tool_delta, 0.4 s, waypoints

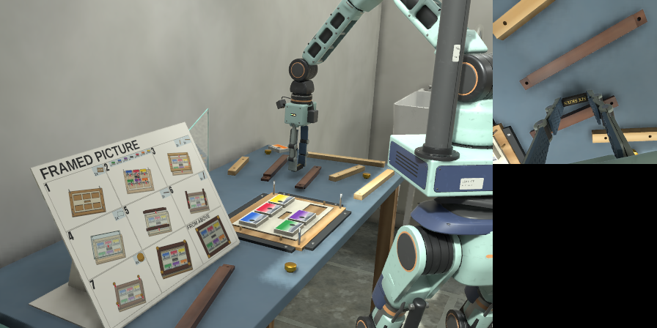R 166 471 1592, -1 100 -1, 53 2 85, 51. Base. Camera 516, 1 29 96, 100 -2 0

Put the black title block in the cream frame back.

R477443461500500438490 B500500500
